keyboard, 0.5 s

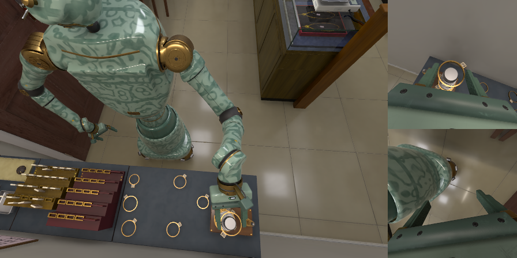R -634 1104 448, 24 97 8, -87 25 -43, 110. L 89 596 -48, 7 64 -76, -100 0 -9, 63. Base. Camera 1650, -3 92 40, 100 4 0

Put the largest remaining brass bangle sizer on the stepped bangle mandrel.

L> f68 x6
